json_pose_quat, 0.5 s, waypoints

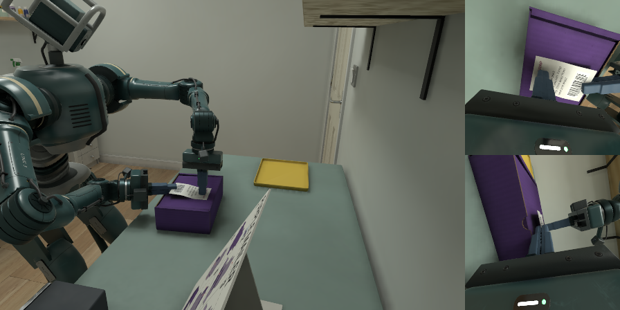R 394 -42 86, 88 46 -8, 8 2 100, 0. L 486 -35 87, 0 -8 -100, -100 -8 1, 0. Base. Camera 742 -850 523, -19 92 -35, 98 21 2
{"right": {"position": [0.394, -0.042, 0.086], "rotation": [0.347, 0.387, 0.623, 0.584], "gripper": 0.000}, "left": {"position": [0.486, -0.035, 0.087], "rotation": [0.030, 0.735, -0.677, 0.026], "gripper": 0.000}, "base": [0.000, 0.000, 0.000]}

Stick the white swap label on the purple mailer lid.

{"right": {"gripper": 0.012}, "left": {"position": [0.486, -0.035, 0.081], "rotation": [0.030, 0.735, -0.677, 0.027]}}
